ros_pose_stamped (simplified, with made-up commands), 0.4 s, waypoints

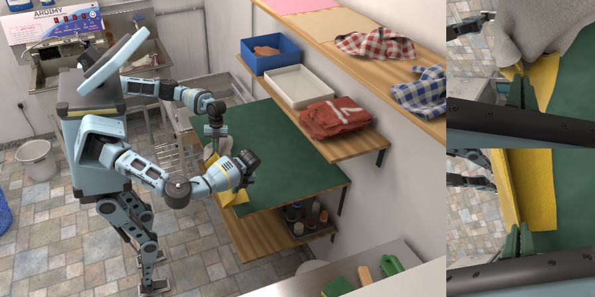R 476 -364 954, -23 22 -95, 97 0 -24, 4. L 471 -89 967, -16 -25 -95, 95 -29 -9, 3. Base. Camera 154 -1411 2092, 20 75 -64, 95 -30 -5
right_pose: {position: {x: 0.4760, y: -0.3642, z: 0.9539}, orientation: {x: -0.706, y: -0.689, z: 0.006, w: 0.164}}
right_gripper: {position: 0.0039}
left_pose: {position: {x: 0.4705, y: -0.0890, z: 0.9671}, orientation: {x: 0.789, y: 0.596, z: -0.142, w: 0.051}}
left_gripper: {position: 0.0026}
base: {forward: 0.0000, left: 0.0000, turn_left: 0.000}

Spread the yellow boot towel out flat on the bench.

right_pose: {position: {x: 0.4951, y: -0.3659, z: 0.9409}, orientation: {x: -0.707, y: -0.684, z: 0.031, w: 0.178}}
right_gripper: {position: 0.0000}
left_pose: {position: {x: 0.4928, y: -0.0876, z: 0.9552}, orientation: {x: 0.786, y: 0.597, z: -0.155, w: 0.036}}
left_gripper: {position: 0.0000}
